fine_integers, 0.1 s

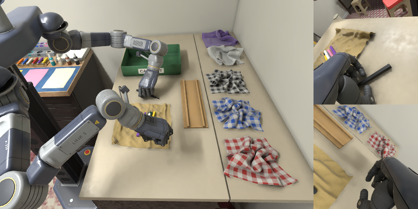R 552 -244 87, 0 0 -100, 99 13 0, 9, tips 18 30 106, 18 64 108, 6 43 74, -10 40 66, -22 39 60. L 482 94 -3, 0 0 -100, 50 87 0, 10, tips 18 -29 107, 18 -65 108, 7 -43 74, -10 -40 66, -21 -39 59. Base. Camera 602 -637 641, -7 71 -70, 100 4 -7
55211,-24436,8724,-20668,-23641,-31,857,1763,3006,10627,1757,6409,10788,582,4316,7416,-976,4040,6625,-2168,3866,6000,48229,9413,-348,8122,30328,48,986,1756,-2924,10674,1771,-6501,10809,655,-4321,7370,-959,-3989,6554,-2116,-3929,5942,0,0,0

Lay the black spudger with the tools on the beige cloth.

55225,-24429,8715,-20667,-23640,-30,883,1762,2997,10624,1746,6423,10777,569,4327,7438,-975,4039,6582,-2150,3860,6001,48240,9431,-395,8126,30329,55,262,1756,-3424,10674,1771,-6000,10809,654,-4322,7381,-963,-4000,6550,-2093,-3930,5945,-2,0,0
